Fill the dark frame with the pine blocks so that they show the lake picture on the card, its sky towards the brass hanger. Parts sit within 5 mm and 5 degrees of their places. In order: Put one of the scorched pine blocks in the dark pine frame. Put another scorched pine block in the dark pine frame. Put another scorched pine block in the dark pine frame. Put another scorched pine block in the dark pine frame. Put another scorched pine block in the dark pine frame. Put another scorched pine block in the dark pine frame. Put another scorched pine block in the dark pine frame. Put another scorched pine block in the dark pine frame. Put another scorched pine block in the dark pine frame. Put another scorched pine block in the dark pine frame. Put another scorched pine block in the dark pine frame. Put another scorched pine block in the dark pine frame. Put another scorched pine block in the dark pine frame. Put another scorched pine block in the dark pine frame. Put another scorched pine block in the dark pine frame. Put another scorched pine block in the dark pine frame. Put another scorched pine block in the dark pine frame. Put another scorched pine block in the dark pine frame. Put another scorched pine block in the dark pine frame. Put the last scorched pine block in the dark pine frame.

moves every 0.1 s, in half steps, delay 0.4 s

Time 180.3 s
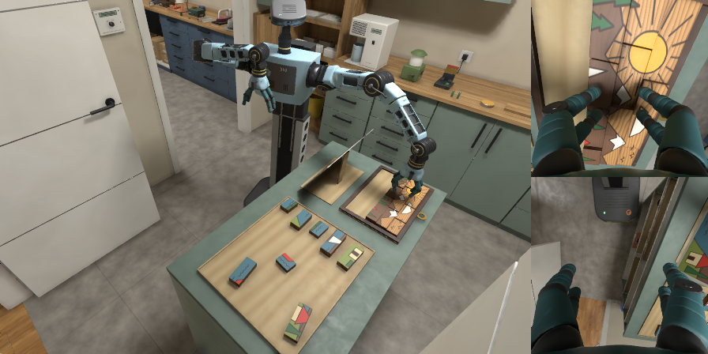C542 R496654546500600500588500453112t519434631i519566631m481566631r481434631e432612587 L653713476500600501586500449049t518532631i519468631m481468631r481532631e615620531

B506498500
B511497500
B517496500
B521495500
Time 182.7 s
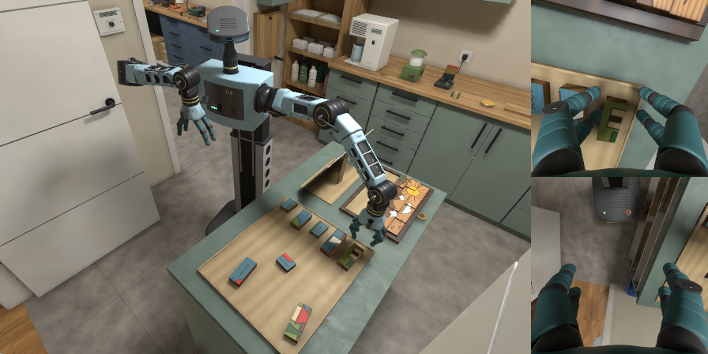C542 R436654479500600500589500454112t519434631i519566631m481566631r481434631e374612522 L594713411500600500587500450049t518532631i519468631m481468631r481532631e558620468

B562484501
B560484501
B558484501
B555485500
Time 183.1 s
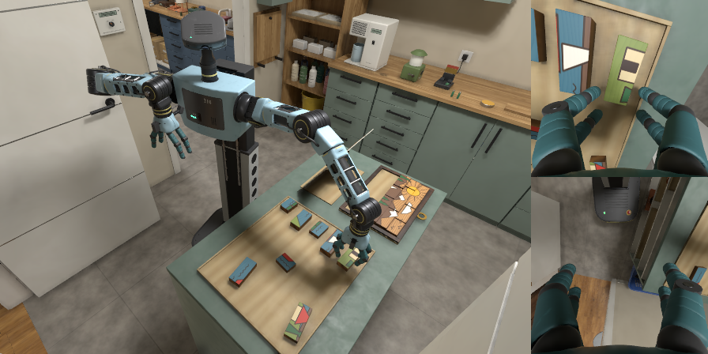C542 R417654459500600500589500454112t519434631i519566631m481566631r481434631e356612501 L576713391500600500587500450049t518532631i519468631m481468631r481532631e540620448

B553486500
B549487501
B546488501
B542489501
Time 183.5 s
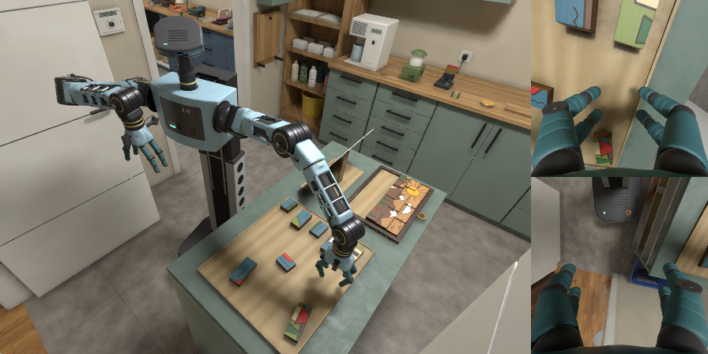C542 R401654440500600500589500455112t519434631i519566631m481566631r481434631e339612482 L559714372500600500587500451049t518532631i519468631m481468631r481532631e523620429

B539490500
B535491501
B530492500
B525493500
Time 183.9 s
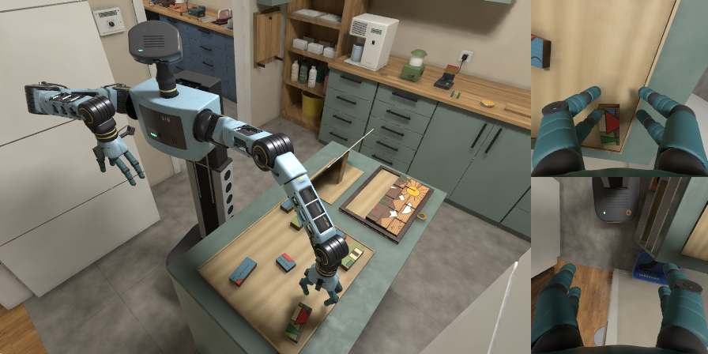C542 R387654425500600500589500455112t519434631i519566631m481566631r481434631e325612466 L546714357500600500587500451049t518532631i519468631m481468631r481532631e509620414

B521494500
B517496501
B512497501
B507498500
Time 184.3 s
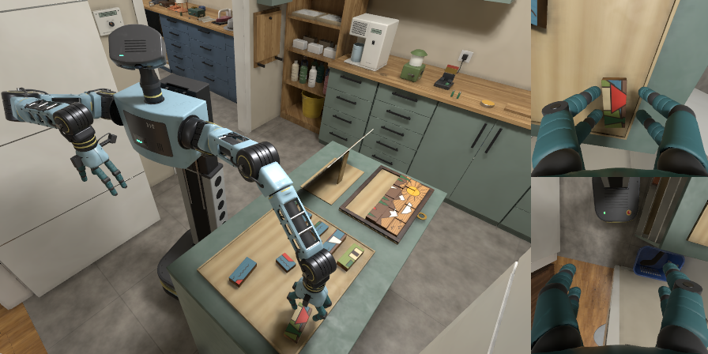C542 R378654414500600500589500455112t519434631i519566631m481566631r481434631e315612455 L537714347500600500587500451049t518532631i519468631m481468631r481532631e499620402

hold
hold
hold
hold
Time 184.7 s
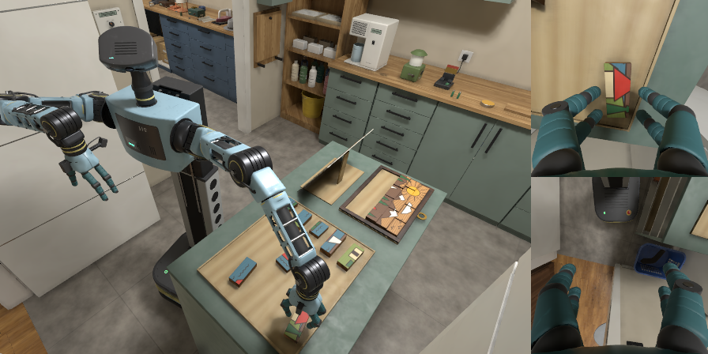C542 R374654409500600500589500455112t519434631i519566631m481566631r481434631e310612449 L533714342500600500587500451049t518532631i519468631m481468631r481532631e494620397

hold
L494518501t500502500i500498500m500498500r500502500
L492536502
L495546503
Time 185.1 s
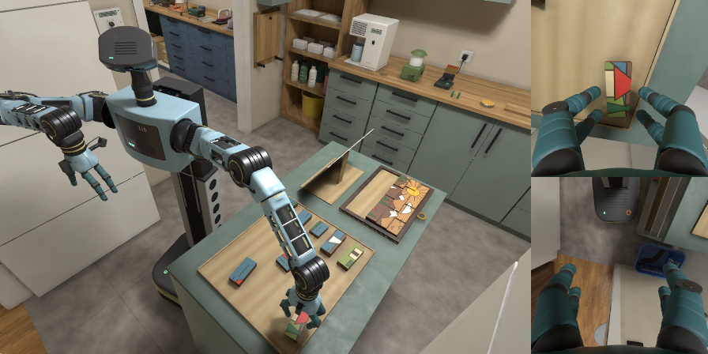C542 R374654410500600500589500455112t519434631i519566631m481566631r481434631e309612449 L532713342500600500587500451049t518532631i519468631m481468631r481532631e494620396

L497546502
L497538504
L498530505
hold
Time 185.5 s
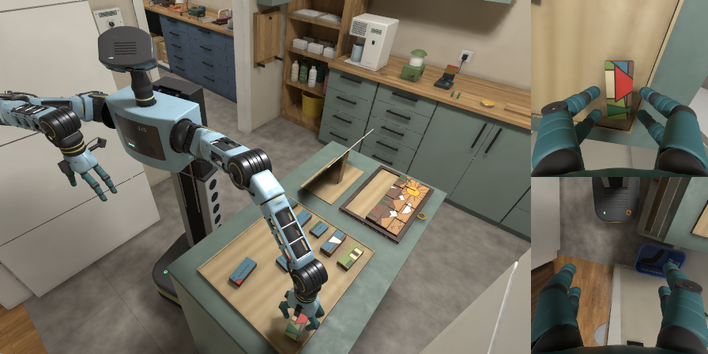C542 R373654409500600500589500455112t519434631i519566631m481566631r481434631e309612449 L532717342500600500587500451051t518534631i519466631m481466631r481534631e494621396

L499508503
hold
hold
hold
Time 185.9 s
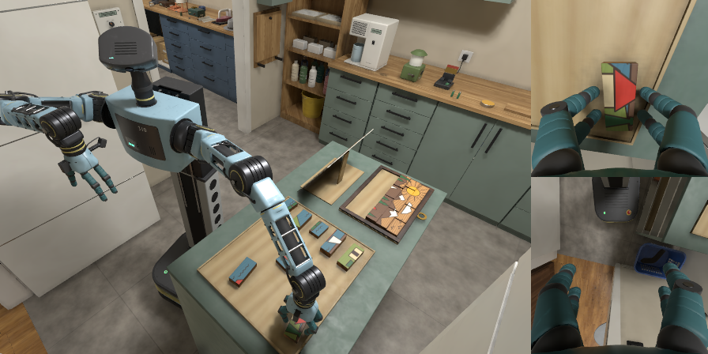C542 R374654409500600500589500455112t519434631i519566631m481566631r481434631e309612449 L532723342500600500587500451052t518534631i519466631m481466631r481534631e494627395

hold
L497498504t500495500i500505500m500505500r500495500
hold
Lt500495500i500505500m500505500
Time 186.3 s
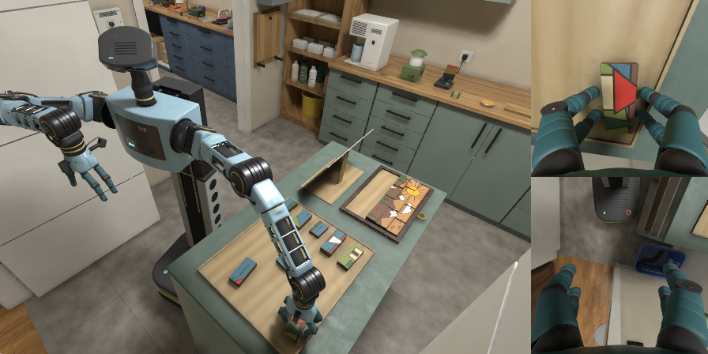C542 R374654409500600500589500455112t519434631i519566631m481566631r481434631e309612449 L532724342500600500587500451052t518534631i519466631m481466631r481534631e494628395

L497496504t500495500i500505500m500505500r500495500
L497490504t500495500i500505500m500505500r500495500
L497484504t501500500i500501500m500501500r500500501
L497466504t500497499i500507499m500506499r500495499
L501448511499502498500t500493498i500513497m500512497r500488497
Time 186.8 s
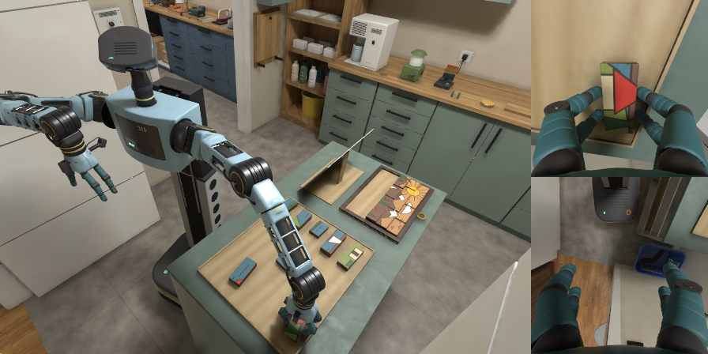C542 R374654409500600500589500455112t519434631i519566631m481566631r481434631e309612449 L532724342500600500587500451043t518529631i519470631m481470631r481530631e494628395

L509434536497504495500t500490498i500516496m500516496r500484496
L521432571495508491500
L535446611491512484500
L546464639488516479500
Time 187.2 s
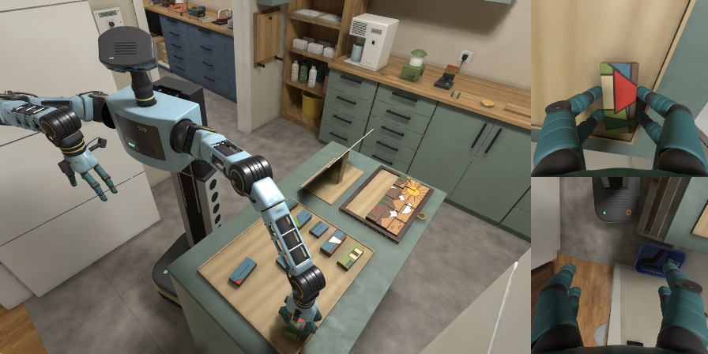C542 R374654409500600500589500455112t519434631i519566631m481566631r481434631e309612449 L531722342500600500587500451041t519528631i519471631m481471631r481529631e494626395

L550480655484518475500
L552488659482520471500
L550492655483520473500
L547494646484518475500
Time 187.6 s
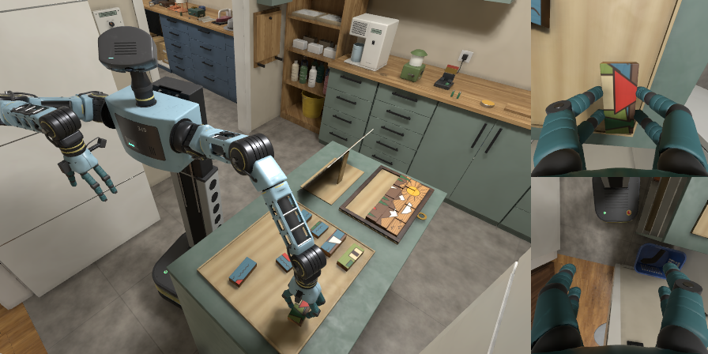C542 R374654409500600500589500455112t519434631i519566631m481566631r481434631e309612449 L535712351505600496584494447039t519527631i519472631m481472631r481528631e494613400

L538496621488514482500
L528498595490510487500
L515500560
hold
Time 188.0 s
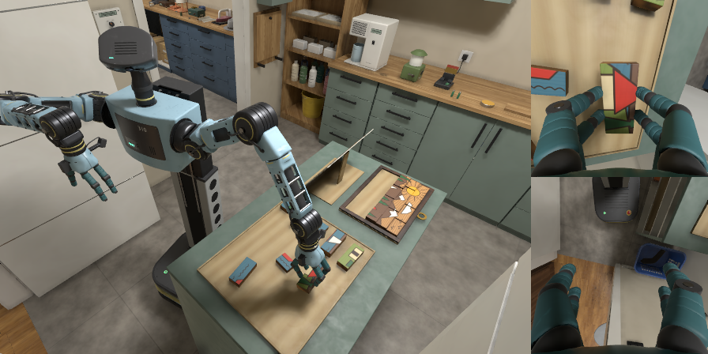C542 R374654409500600500589500455112t519434631i519566631m481566631r481434631e309612449 L544710375518597485576476440039t519527631i519472631m481472631r481528631e497598414

hold
L500498504
hold
hold
